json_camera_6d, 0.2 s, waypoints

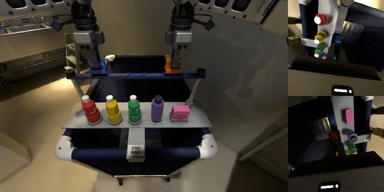R 118 -128 450, 0 74 67, 1 67 -74, 11. L -183 -126 448, 0 74 67, -1 -67 74, 11. Base. Head 0 42. Camera 486, 0 -74 -67
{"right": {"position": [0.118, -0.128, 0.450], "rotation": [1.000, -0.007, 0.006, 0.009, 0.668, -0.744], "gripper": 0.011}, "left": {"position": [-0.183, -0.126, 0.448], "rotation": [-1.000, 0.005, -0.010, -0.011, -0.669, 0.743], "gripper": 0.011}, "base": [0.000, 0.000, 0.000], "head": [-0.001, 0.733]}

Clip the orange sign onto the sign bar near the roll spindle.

{"right": {"position": [0.119, -0.122, 0.455], "rotation": [1.000, 0.001, 0.005, 0.003, 0.673, -0.740], "gripper": 0.000}, "left": {"position": [-0.183, -0.120, 0.451], "rotation": [-1.000, 0.005, 0.001, -0.003, -0.674, 0.739], "gripper": 0.000}, "base": [0.000, 0.000, 0.000], "head": [0.005, 0.728]}
